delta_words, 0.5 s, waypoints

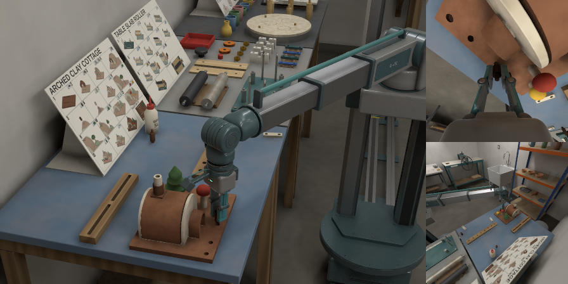R 12 894 1152, -2 100 -1, -59 -1 81, 15. Base. Camera 942, 0 51 86, 100 0 0

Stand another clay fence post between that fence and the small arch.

R down 12 tipaway 0 close 14 B501500500
